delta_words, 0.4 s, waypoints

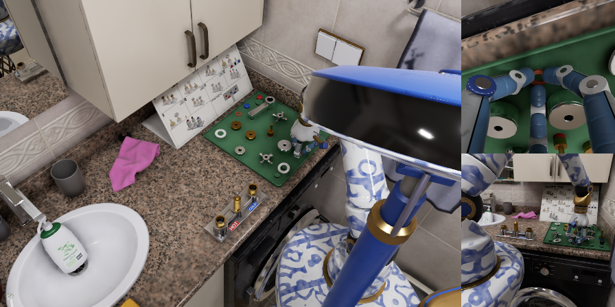R 252 1051 881, 0 100 0, -100 0 -3, 12, tips 0 -13 146, 12 7 146, -12 7 146. Base. Camera 1071, 1 77 64, 100 -1 0

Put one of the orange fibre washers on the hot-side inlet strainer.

R down 2 tipaway 0 close 12t500508496i490494495m510494495
